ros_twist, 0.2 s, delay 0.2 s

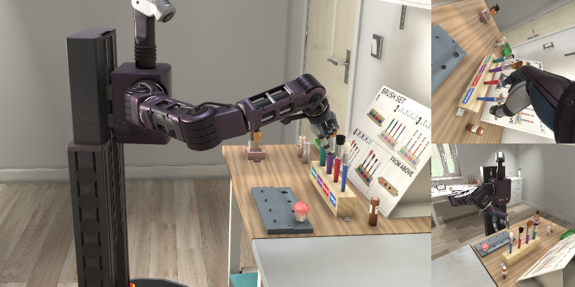R 564 -247 191, 41 -3 -91, 8 100 0, 33, tips 12 8 105, 13 71 105, 5 37 63, -8 34 55, -18 33 50. Base. Camera 352 -1564 637, -5 95 -32, 100 6 1

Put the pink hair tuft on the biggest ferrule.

twist: {linear: {x: -0.153, y: -0.127, z: -0.142}, angular: {x: 0.00, y: -0.38, z: 0.29}}
gripper: {position: 0.035}
thumb: {thumb_x: 0.000, thumb_y: 0.000, thumb_z: 0.000}
index: {index_x: 0.000, index_y: 0.000, index_z: 0.000}
middle: {middle_x: 0.000, middle_y: 0.000, middle_z: 0.000}
ring: {ring_x: 0.000, ring_y: 0.000, ring_z: 0.000}
little: {little_x: 0.000, little_y: 0.000, little_z: 0.000}
cmd_vel: {linear: {x: 0.000, y: 0.000}, angular: {z: 0.00}}
